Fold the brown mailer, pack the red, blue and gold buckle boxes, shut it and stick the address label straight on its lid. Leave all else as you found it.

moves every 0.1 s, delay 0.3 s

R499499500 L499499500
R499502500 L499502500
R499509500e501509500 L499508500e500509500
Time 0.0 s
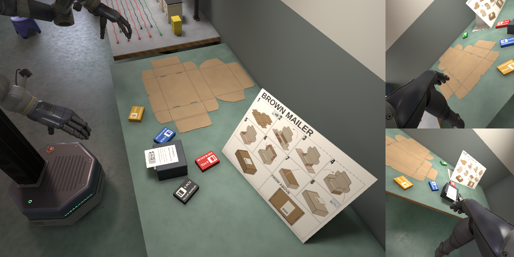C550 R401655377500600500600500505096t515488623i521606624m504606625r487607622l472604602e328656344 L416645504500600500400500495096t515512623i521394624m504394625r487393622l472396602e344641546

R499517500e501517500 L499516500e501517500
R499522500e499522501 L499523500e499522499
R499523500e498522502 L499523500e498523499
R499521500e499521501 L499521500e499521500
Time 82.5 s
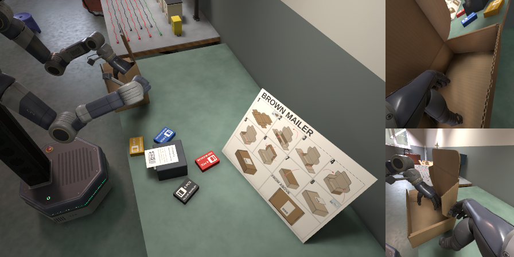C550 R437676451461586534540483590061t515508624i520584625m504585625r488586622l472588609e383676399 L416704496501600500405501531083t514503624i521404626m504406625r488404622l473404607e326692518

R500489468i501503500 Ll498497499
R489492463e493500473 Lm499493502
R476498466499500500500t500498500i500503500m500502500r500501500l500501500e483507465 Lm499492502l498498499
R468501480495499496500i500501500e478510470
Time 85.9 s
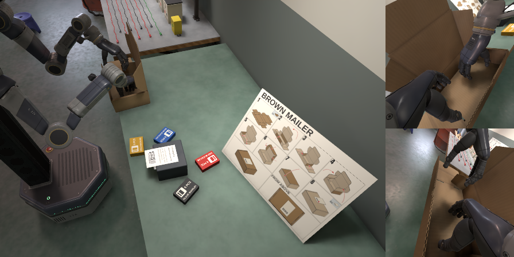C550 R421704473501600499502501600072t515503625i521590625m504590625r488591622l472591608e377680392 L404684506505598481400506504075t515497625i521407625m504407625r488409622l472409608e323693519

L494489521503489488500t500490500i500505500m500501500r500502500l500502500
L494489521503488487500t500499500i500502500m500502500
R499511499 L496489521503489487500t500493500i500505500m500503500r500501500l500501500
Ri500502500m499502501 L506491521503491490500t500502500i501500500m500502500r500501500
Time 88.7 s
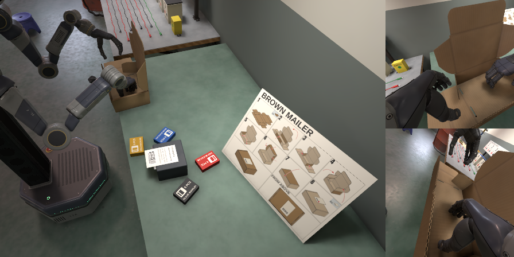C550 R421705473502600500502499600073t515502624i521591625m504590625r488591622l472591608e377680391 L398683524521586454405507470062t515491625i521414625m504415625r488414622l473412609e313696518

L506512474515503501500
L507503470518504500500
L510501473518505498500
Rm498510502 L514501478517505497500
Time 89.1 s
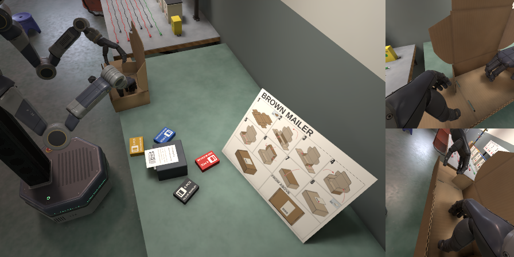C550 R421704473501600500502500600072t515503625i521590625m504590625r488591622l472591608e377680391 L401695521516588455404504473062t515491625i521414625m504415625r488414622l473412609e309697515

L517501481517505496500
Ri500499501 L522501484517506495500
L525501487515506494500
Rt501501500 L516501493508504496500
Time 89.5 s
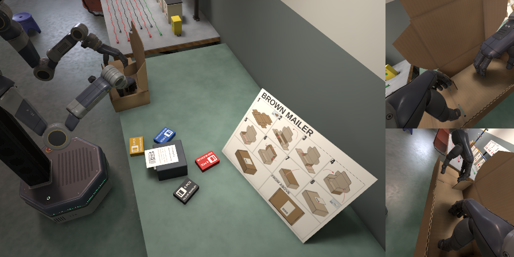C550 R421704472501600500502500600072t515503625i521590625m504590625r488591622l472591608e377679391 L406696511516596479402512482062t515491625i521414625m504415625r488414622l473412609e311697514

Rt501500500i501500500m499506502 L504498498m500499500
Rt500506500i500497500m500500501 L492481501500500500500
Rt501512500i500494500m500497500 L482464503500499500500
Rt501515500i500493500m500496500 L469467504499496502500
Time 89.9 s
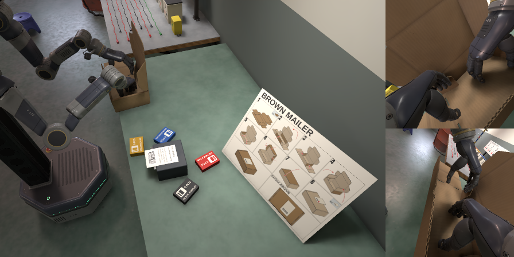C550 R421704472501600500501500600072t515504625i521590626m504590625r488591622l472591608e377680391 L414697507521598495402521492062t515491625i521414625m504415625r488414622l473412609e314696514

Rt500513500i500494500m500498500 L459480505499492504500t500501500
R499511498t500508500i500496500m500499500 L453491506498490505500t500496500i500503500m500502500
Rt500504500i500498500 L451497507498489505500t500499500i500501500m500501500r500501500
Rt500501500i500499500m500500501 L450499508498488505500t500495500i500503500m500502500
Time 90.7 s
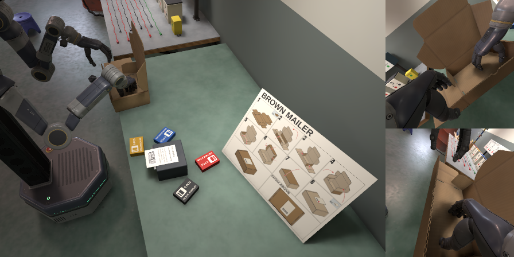C550 R421704473501600500502500600066t515508625i521589625m504589625r488591622l472591608e377679391 L382683511515599495405513471057t515489625i521417625m504416625r488415622l473412609e303698512

Rt500497500i500501500m500501501 L492539506
L514527510498500500500
L530508513496501499500
Rt501496500 L538499508495503499500
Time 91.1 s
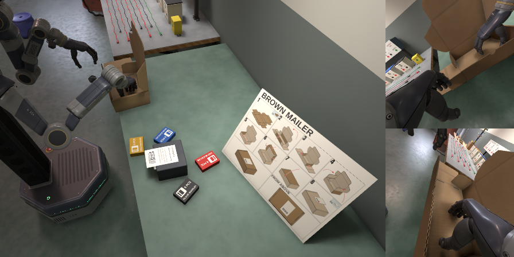C550 R421704473501600500502500600066t515508625i521589626m504590625r488591622l472591608e377679391 L367692514510599494408507462060t515490625i521415625m504415625r488415622l473412609e281697506

L539498500495505500500
L536498489496509501500
L530497479499511502500
L521498470503512503500
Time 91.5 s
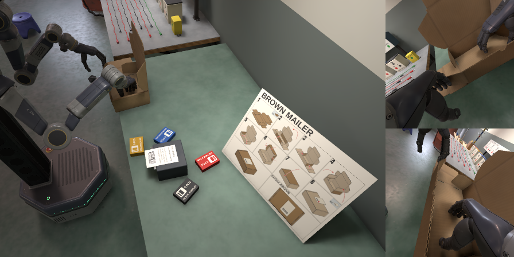C550 R421704473501600500502500600066t515508624i521589625m505589625r488591622l472591608e377679391 L380696517511599488407506464060t515490625i521416625m504415625r488415622l473412609e295699509

L511498464506511504500i501499500
L498499462509511504500
L488500465511510502500i501499500
L489501479508506501500
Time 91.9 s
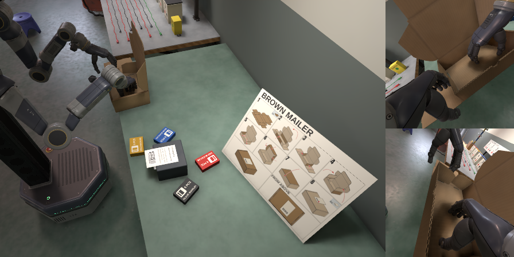C550 R421704473501600500502500600066t515508624i521589625m505589625r488591622l472591608e377679391 L391695507504599488402502480060t515490625i520416625m504415625r488415622l473412609e308697513

L496501493
hold
L500500500
hold
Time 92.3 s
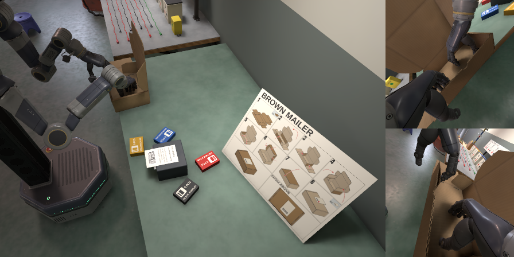C550 R421704473501600500502500600066t515508624i521589625m505589625r488591622l472591608e377679391 L388695495500600500400500492061t515490625i521415625m504415625r488415622l473412609e309697512

Li500501500
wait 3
L501501500
Li500502500
hold
hold
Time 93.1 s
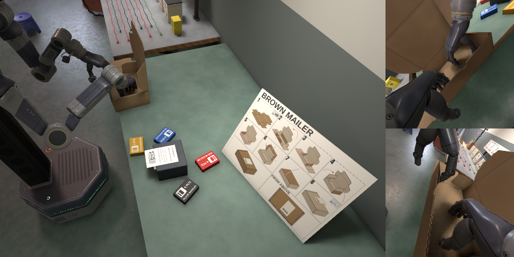C550 R421704473501600500502500600066t515508624i521589625m505589625r488591622l472591608e377679391 L388695495500600500400500492061t515490625i521415625m504415625r488415622l473412609e309697512

L501488502
L503476505
L505471507
L503474509500501499500t500501500r500502500l500503500
L496485515500505494500t500495500i500503500m500502500l500502500
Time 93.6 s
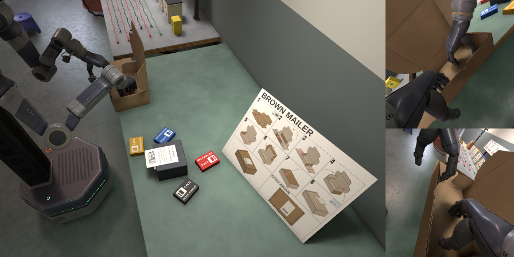C550 R421704473501600500502500600066t515508624i521589625m505589625r488591622l472591608e377679391 L389691496500600500400500492060t515490625i521416625m504415625r488415622l473412609e315696513

L489496522499509488500t501487499i500507500m500504500r500502500l500502500
L486500525499511486500t500497500i500503500m500501500
L486501525499511485500t501489498i500507499m500505499r500502500l500502500
L487501525499510485500t500505500i500498500m500501500
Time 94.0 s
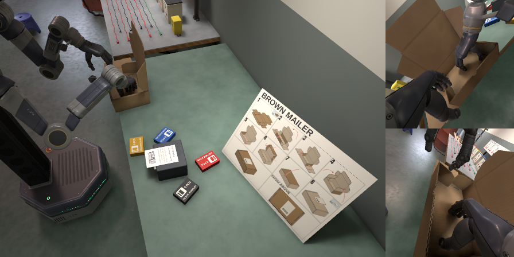C550 R421704473501600500502500600067t515508624i521589625m505589625r488591622l472591608e377679391 L388683501507600499400507497056t515488625i521418625m504416625r488416622l473415609e313696514

L487502525499510486500t500504500i500498500m500502500r500502500l500502500
L487505525498511486500
L487507525497512486500t500502500i499500500m500501500r500502500l499501500
L487511525497512487500i500501500
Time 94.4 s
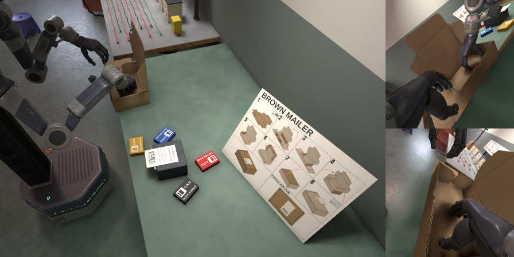C550 R421704473501600500502500600067t515508624i521589625m505589625r488591622l472591608e377679391 L383683512529596495405529513047t516482624i521422625m504420625r488418622l473417609e293699508

L488515524496513488500t500499500i500501500r500502500l500501500
L488517524495513488500t500494500i500503500m500501500l500501500
L488517524495513488500t500498500i500502500m500502500l500502500
L488517524495513488500t500493499i500504500m500502500r500501500
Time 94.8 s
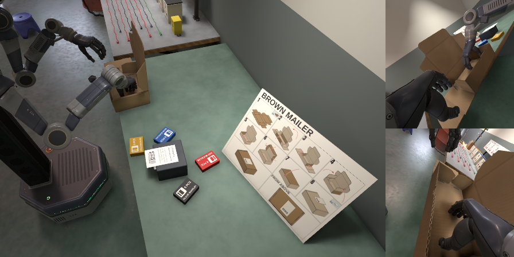C550 R421704473501600500502500600067t515508624i521589625m505589625r488591622l472591608e377679391 L378686524546587484417548527051t515486624i521421625m504420625r488420622l472418609e287698501

L489516522496512489500t500501500i500499500
L494509513497508493500i500499500
L499503504499503498500
Lt500502500
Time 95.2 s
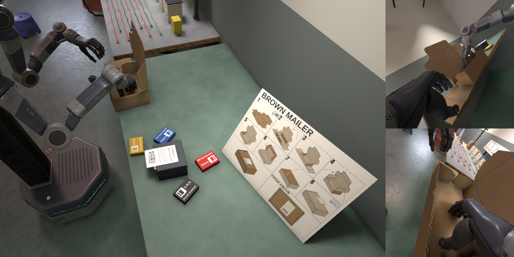C550 R421704473501600500502500600067t515508624i521589625m505589625r488591622l472591608e377679391 L373694534557576467434565537043t515481624i521424625m504422625r488421622l472420609e292699504

hold
hold
hold
L508490494500495507500m500499500l500499500
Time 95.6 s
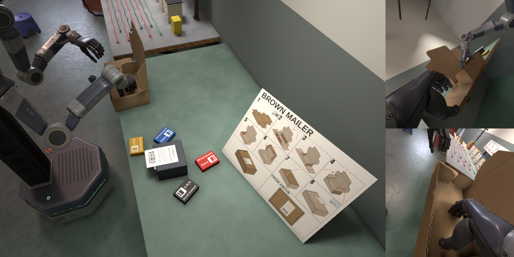C550 R421704473501600500502500600067t515507624i521589625m505589625r488591622l472591608e377679391 L372695536558573463438568539046t515484624i521422625m504422625r488422622l472420609e294699505

L516481488500491513500t500501500i500499500r500499500
L519478486500489515500
L519478487500489515500i500499500m500499500l500499500
L519479487500489515500t500501500i500499500
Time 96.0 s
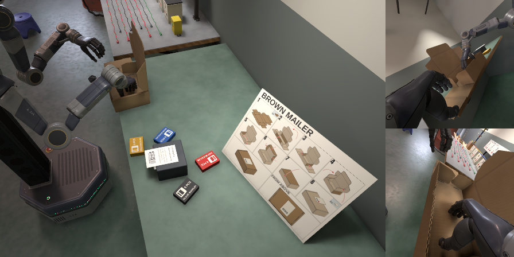C550 R421704473501600500502500600067t515507624i521589625m505589625r488591622l472591608e377679391 L375691533552579467429562534047t515484624i521422625m504422625r488421622l472419609e293699505

L519481487499488515500r500499500
L519486490497488513500
L518492493495489512500t500501500i500499500
L518498496492488512500
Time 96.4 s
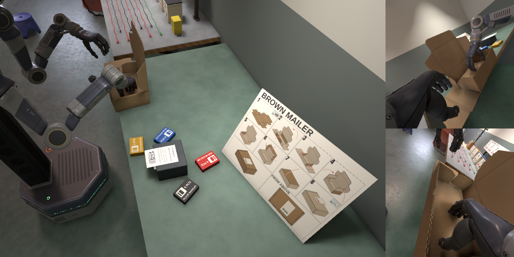C550 R421704473501600500502500600067t515507624i521589625m505589625r488591622l472591608e377679391 L383683528537589475412543520049t515485624i521421625m504421625r488421622l472418609e299699511

L518501498491488511500m500499500l500499500
L518503498490488510500
L518505498490488510500t500501500r500499500
L517506498491488511500
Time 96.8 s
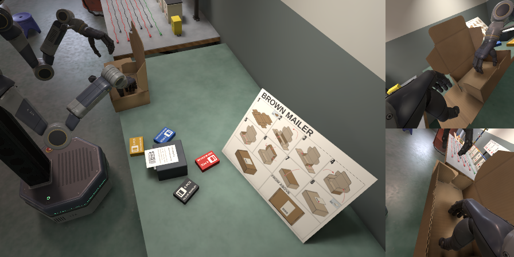C550 R421704473501600500502500600067t515507624i521589625m505589625r488591622l472591608e377679391 L391681526526592471404527500050t515486624i521420625m504421625r488420622l472418609e308697516

L516508499491489510500
L514515501493492507500
L512522501497496504500
L510528501499498501500
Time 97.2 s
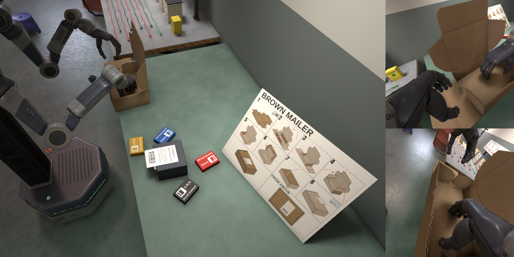C550 R421704473501600500502500600067t515507624i521589625m505589625r488591622l472591608e377679391 L398684525517590461403509480052t515487624i521420625m504420625r488419622l472417609e315695518

L507529500t500499500r500501500
L504519490504500500500
L504506479508500500500l500501500
L506501475510498500500t500494500i500503500m500501500
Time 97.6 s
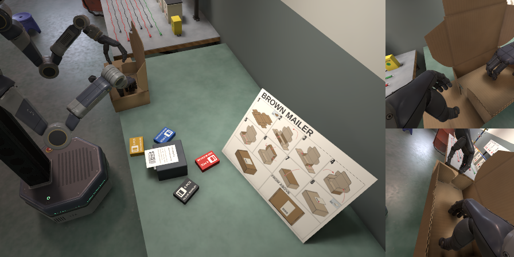C550 R421704473501600500502500600067t515507624i521589625m505589625r488591622l472591608e377679391 L402695525515590458403505476052t515487624i521420625m504420625r488419622l472417609e312696516

L507501475511497499500t500498500i500502500m500502500r500502500l500502500
L509501476512497497500t501492500i500504500
L512501477513496496500t500501500i500501500
L515501480514495495500t500502500i500499500
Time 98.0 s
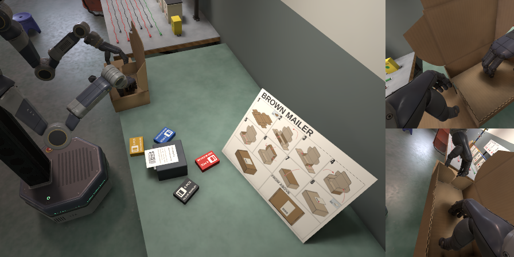C550 R421704473501600500502500600067t515507624i521589625m505589625r488591622l472591608e377679391 L405697516516595472404509474047t515483624i521422625m504421625r488420622l473418609e310697514

L517502482515494495500t500504500
L518502485515493495500t500503500
L520501488514492494500
L522502492514492494500
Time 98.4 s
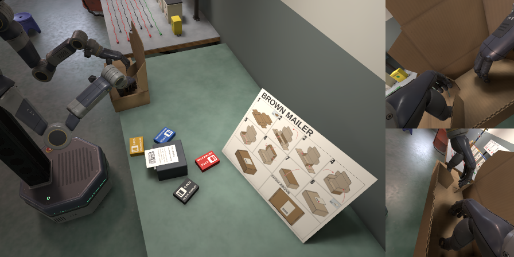C550 R421704473501600500502500600067t515507624i521589625m505589625r488591622l472591608e377679391 L411698508524597494407521470047t515484624i521423625m504422625r488422622l473419609e310697512

L521502494513492495500e517496500
L513500497508495496500t501500500
L505500500
Lt500499500m500495501
